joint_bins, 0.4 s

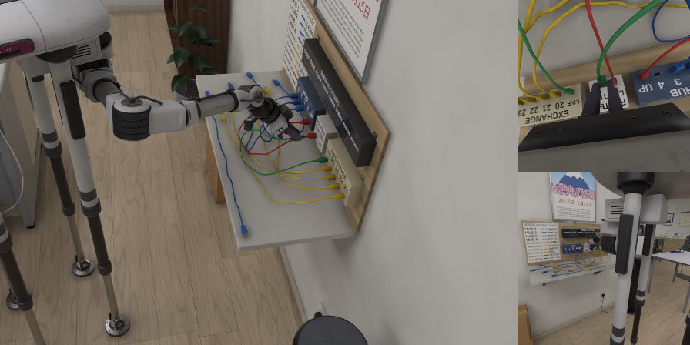R joints 102 103 -97 110 70 -42 44, 704 -409 936, 66 -27 -70, 38 92 1, 14. Torso joints 597. Base. Camera -211 -1331 1988, 47 55 -69, 81 -58 8

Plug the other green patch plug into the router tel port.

118 120 123 103 136 133 108 0 128 128 128 128
